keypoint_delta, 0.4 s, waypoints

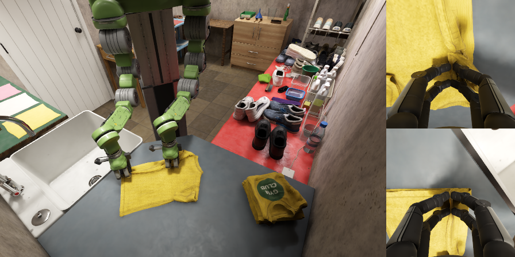R -348 737 479, 0 100 0, -25 0 97, 0, tips 19 -8 144, 18 7 144, -18 8 144, -18 -8 144. L -126 728 519, 0 100 0, -1 0 100, 0, tips 18 9 145, 18 -6 144, -18 -4 143, -18 5 144. Base. Camera 1621, -3 69 72, 100 5 0

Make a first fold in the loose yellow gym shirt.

R500500498501500496499500504t500522487i500469480m500468479r500532480 L500498496502500500498500500t500478487i500532479m500529480r500470479 B500500500
